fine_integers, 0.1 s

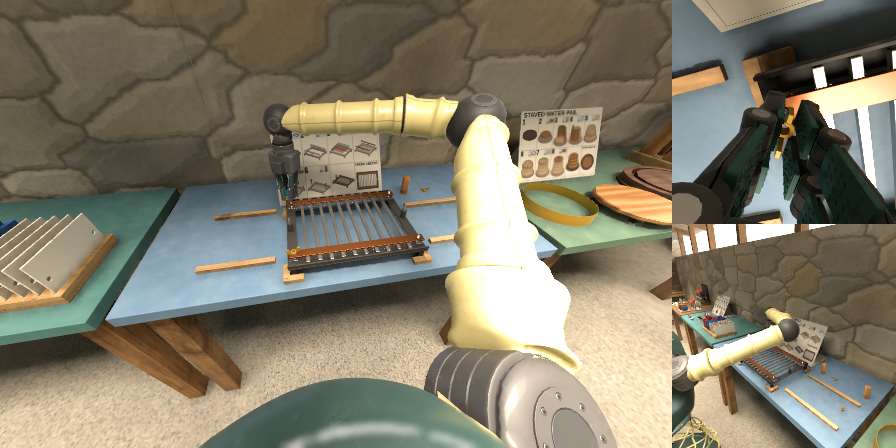R 756 -242 106, -2 3 -100, -79 -61 0, 11. Base. Head -31 41. Camera 123 -45 522, 65 -39 -65, -52 -86 0
75569,-24175,10614,-28030,13810,516,1109,0,0,0,-5431,7076

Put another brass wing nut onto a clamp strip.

75591,-24224,10175,-28028,13815,512,17,-5,6,3,-5428,7076
